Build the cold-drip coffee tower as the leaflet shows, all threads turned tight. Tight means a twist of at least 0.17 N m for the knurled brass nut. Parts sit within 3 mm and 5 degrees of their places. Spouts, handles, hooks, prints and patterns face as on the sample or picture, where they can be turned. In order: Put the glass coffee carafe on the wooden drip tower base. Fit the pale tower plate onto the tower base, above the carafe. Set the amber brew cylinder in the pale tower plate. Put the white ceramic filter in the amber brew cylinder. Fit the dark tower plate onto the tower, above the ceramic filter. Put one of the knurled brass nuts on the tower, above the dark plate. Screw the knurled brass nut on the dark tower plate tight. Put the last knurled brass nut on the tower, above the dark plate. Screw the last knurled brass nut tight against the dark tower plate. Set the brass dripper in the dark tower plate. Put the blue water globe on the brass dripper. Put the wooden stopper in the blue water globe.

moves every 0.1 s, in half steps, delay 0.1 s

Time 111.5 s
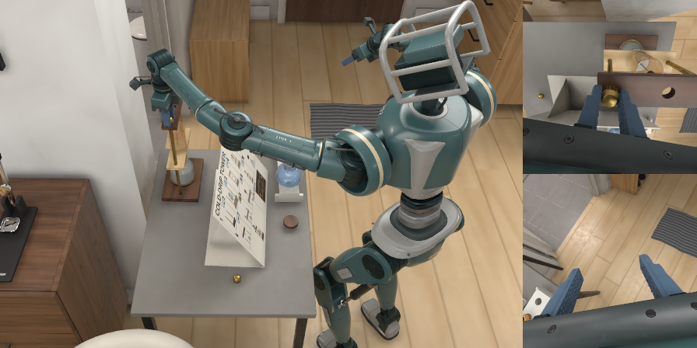C548 R590782653458577549575499566077e680771619 L437772549501600501523499597023e491732500

L500502500500604500500
L500502500500606500500
L500502500500606500500
L500502500500606500500
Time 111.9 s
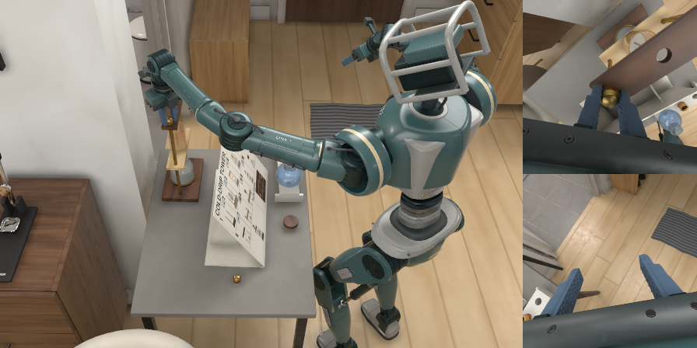C548 R590782653458577549575499566077e680772619 L437772549501600501582499557023e491732499

L500502500500606500500
L500502500500604500500
L500502500500604500500
L500502500500606500500
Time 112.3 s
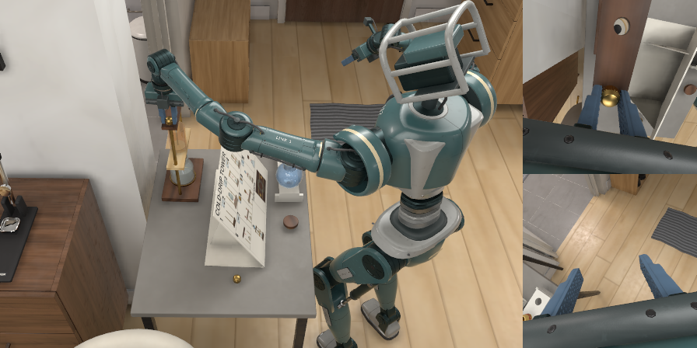C548 R590782653458577549575499566077e680772619 L437772549501600501599499485023e491732499

L500502500500606500500
L500502500499604499500
L500502500499604499500
L500502500500604500500
